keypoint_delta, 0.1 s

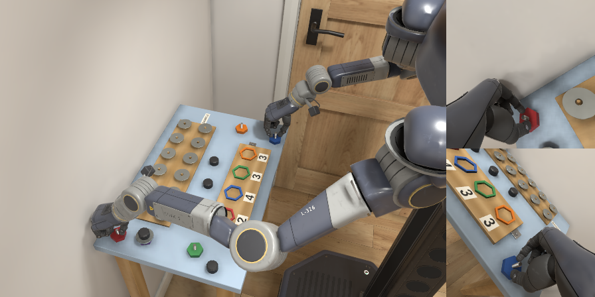R 173 905 950, 0 100 0, -100 0 -5, 7, tips 14 31 125, 16 62 125, 6 44 74, -10 40 66, -21 39 60. L -292 905 576, 0 100 0, 97 0 -23, 6, tips 15 -31 124, 15 -61 126, 6 -44 74, -10 -40 66, -21 -39 60. Base. Camera 935, 0 72 70, 100 0 0

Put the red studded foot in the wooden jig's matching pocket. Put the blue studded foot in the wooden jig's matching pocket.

R500500500495500500504500501t500504500i500498501m500500499r500500500l500500500 L500501500495500502504500499t500496500i501505500m500501500r499500500l500500499 B500500500
